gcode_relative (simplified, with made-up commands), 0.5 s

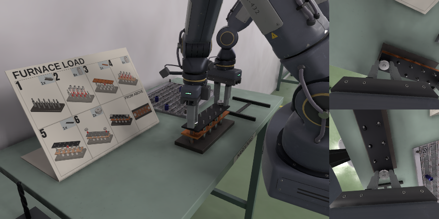R 363 -123 88, 0 1 -100, 97 -23 0, 29. L 381 82 88, 0 0 -100, 17 -99 0, 29. Base. Camera 100 716 418, 47 -79 -39, -86 -51 -1

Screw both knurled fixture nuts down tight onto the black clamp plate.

T1 G91 G1 X0.2 Y0.5 Z-0.2 A0.0 B0.5 C-31.4 S43.5
T2 G91 G1 X0.0 Y0.5 Z-0.3 A0.0 B0.0 C-29.6 S44.0
